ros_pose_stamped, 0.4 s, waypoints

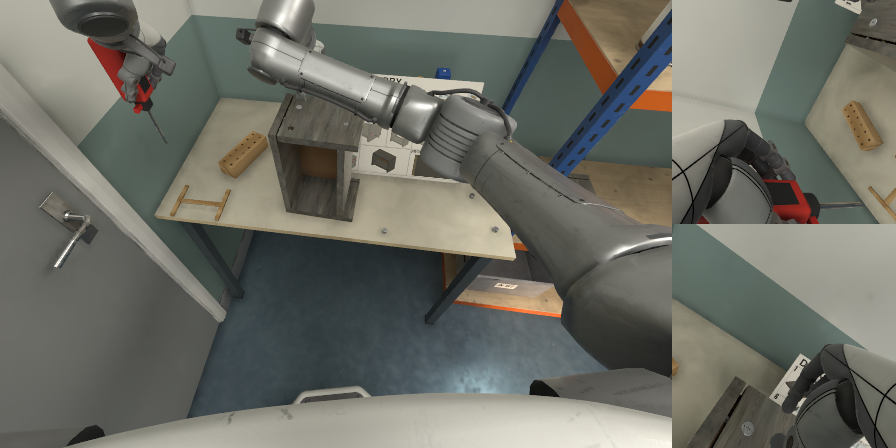R 790 7 1144, 0 0 -100, 95 -31 0, 12, tips 16 31 122, 18 71 124, 7 47 78, -11 44 71. L 667 297 1250, 8 52 -85, -98 21 4, 36, tips 14 -24 134, 26 -76 136, 7 -76 135, -10 -74 131. Base. Head -5 56. Camera 130 -4 1573, 55 -5 -83, -9 -100 0
right_pose: {position: {x: 0.7900, y: 0.0068, z: 1.1442}, orientation: {x: -0.809, y: -0.588, z: 0.003, w: 0.000}}
right_gripper: {position: 0.0119}
right_thumb: {thumb_x: 0.0164, thumb_y: 0.0308, thumb_z: 0.1222}
right_index: {index_x: 0.0178, index_y: 0.0706, index_z: 0.1236}
right_middle: {middle_x: 0.0069, middle_y: 0.0472, middle_z: 0.0778}
right_ring: {ring_x: -0.0109, ring_y: 0.0437, ring_z: 0.0715}
left_pose: {position: {x: 0.6667, y: 0.2971, z: 1.2498}, orientation: {x: -0.599, y: 0.752, z: 0.185, w: 0.204}}
left_gripper: {position: 0.0357}
left_thumb: {thumb_x: 0.0143, thumb_y: -0.0241, thumb_z: 0.1336}
left_index: {index_x: 0.0258, index_y: -0.0764, index_z: 0.1359}
left_middle: {middle_x: 0.0068, middle_y: -0.0755, middle_z: 0.1349}
left_ring: {ring_x: -0.0101, ring_y: -0.0742, ring_z: 0.1314}
base: {forward: 0.0000, left: 0.0000, turn_left: 0.000}
head: {pan: -0.089, tilt: 0.976}

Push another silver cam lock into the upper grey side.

right_pose: {position: {x: 0.7758, y: -0.0209, z: 1.1528}, orientation: {x: -0.782, y: -0.623, z: -0.002, w: 0.012}}
right_gripper: {position: 0.0117}
right_thumb: {thumb_x: 0.0164, thumb_y: 0.0310, thumb_z: 0.1221}
right_index: {index_x: 0.0176, index_y: 0.0704, index_z: 0.1235}
right_middle: {middle_x: 0.0069, middle_y: 0.0470, middle_z: 0.0805}
right_ring: {ring_x: -0.0109, ring_y: 0.0437, ring_z: 0.0716}
left_pose: {position: {x: 0.6661, y: 0.2966, z: 1.2509}, orientation: {x: -0.598, y: 0.752, z: 0.186, w: 0.205}}
left_gripper: {position: 0.0203}
left_thumb: {thumb_x: 0.0293, thumb_y: -0.0751, thumb_z: 0.1096}
left_index: {index_x: 0.0218, index_y: -0.0436, index_z: 0.1230}
left_middle: {middle_x: 0.0059, middle_y: -0.0622, middle_z: 0.1307}
left_ring: {ring_x: -0.0097, ring_y: -0.0670, ring_z: 0.1293}
base: {forward: 0.0002, left: 0.0004, turn_left: 0.000}
